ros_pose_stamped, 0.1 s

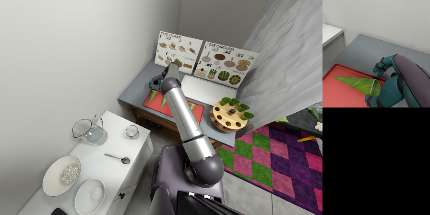R 612 304 69, -45 13 -88, 29 96 0, 55, tips 15 12 124, 24 81 125, 6 82 126, -10 40 66, -21 39 59. Base. Head 8 58. Camera 12 165 759, 52 7 -85, 14 -99 0
pose: {position: {x: 0.6121, y: 0.3042, z: 0.0690}, orientation: {x: -0.141, y: -0.960, z: -0.034, w: 0.239}}
gripper: {position: 0.0549}
thumb: {thumb_x: 0.0153, thumb_y: 0.0119, thumb_z: 0.1239}
index: {index_x: 0.0237, index_y: 0.0813, index_z: 0.1252}
middle: {middle_x: 0.0064, middle_y: 0.0824, middle_z: 0.1256}
ring: {ring_x: -0.0102, ring_y: 0.0402, ring_z: 0.0663}
little: {little_x: -0.0213, little_y: 0.0394, little_z: 0.0593}
base: {forward: 0.0000, left: 0.0000, turn_left: 0.000}
head: {pan: 0.141, tilt: 1.012}

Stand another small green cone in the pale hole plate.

pose: {position: {x: 0.6069, y: 0.3073, z: 0.0449}, orientation: {x: -0.141, y: -0.960, z: -0.034, w: 0.239}}
gripper: {position: 0.0551}
thumb: {thumb_x: 0.0153, thumb_y: 0.0120, thumb_z: 0.1239}
index: {index_x: 0.0237, index_y: 0.0815, index_z: 0.1252}
middle: {middle_x: 0.0063, middle_y: 0.0829, middle_z: 0.1255}
ring: {ring_x: -0.0103, ring_y: 0.0401, ring_z: 0.0663}
little: {little_x: -0.0209, little_y: 0.0394, little_z: 0.0594}
base: {forward: 0.0000, left: -0.0001, turn_left: 0.000}
